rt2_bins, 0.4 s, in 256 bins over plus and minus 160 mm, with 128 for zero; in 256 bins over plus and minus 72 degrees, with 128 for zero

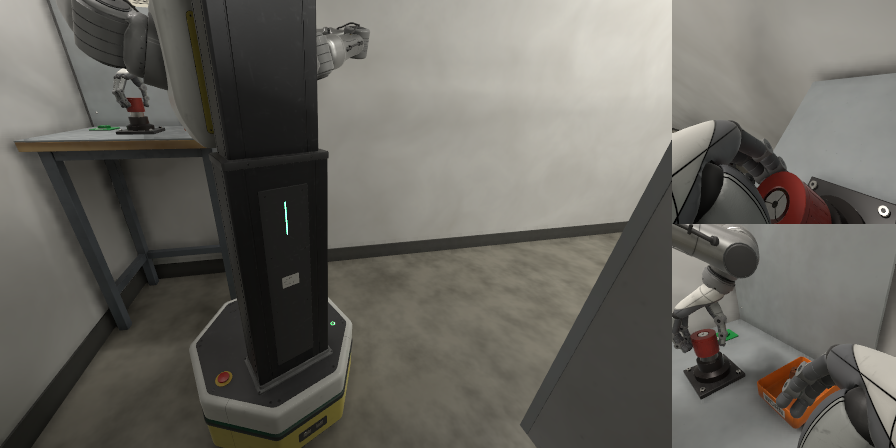R 485 -79 1052, -9 59 -81, 99 17 2, 66, tips 12 10 134, 25 92 135, 7 92 135, -11 44 71. L 668 224 987, 0 0 -100, 51 -86 0, 61, tips 12 -12 134, 25 -89 136, 7 -89 136, -11 -90 131. Base. Camera -693 218 1022, 74 -51 -43, -56 -83 1

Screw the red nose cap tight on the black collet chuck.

0 128 128 128 128 128 128 91 128 128 128 128 128 128 128 128 128 128 128 128 128 128 128 128 128 115 164 129 121 127 128 132 128 128 131 128 128 134 128 128 128 128
